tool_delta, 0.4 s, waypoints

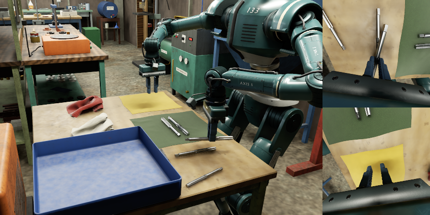R -35 427 1283, 1 100 1, -92 1 -40, 24. L 179 457 889, 0 100 0, -10 0 100, 14. Base. Camera 518, 1 37 93, 100 -2 0

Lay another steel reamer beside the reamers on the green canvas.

R500500500 L549564500500501551486 B500500500
